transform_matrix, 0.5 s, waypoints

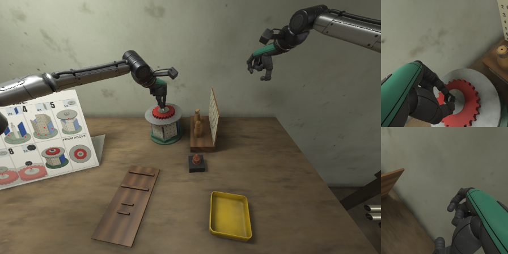R 679 -261 278, 8 -8 -99, 94 34 5, 32, tips 16 14 108, 16 80 109, 6 43 74, -10 40 66, -21 39 59. L 654 118 173, 2 -1 -100, -98 17 -2, 7, tips 15 -31 124, 16 -60 125, 6 -45 63, -10 -43 56, -22 -42 51. Base. Head 0 36. Camera 124 0 498, 76 0 -65, 0 -100 0
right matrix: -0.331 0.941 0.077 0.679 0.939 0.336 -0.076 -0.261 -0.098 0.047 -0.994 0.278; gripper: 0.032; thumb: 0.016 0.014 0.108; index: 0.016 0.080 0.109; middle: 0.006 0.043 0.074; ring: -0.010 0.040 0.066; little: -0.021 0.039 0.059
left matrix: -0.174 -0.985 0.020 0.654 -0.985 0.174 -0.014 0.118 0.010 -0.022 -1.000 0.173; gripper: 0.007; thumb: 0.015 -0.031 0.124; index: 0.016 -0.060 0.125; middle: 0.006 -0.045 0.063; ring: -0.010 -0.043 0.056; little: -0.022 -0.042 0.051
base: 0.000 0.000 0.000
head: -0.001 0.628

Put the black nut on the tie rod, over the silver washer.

right index: 0.015 0.080 0.109; ring: -0.010 0.041 0.065
left matrix: -0.167 -0.986 0.027 0.655 -0.986 0.167 -0.013 0.118 0.008 -0.029 -1.000 0.167; gripper: 0.000; thumb: 0.016 -0.040 0.122; index: 0.017 -0.052 0.123; little: -0.021 -0.041 0.051
base: 0.000 0.000 -0.001
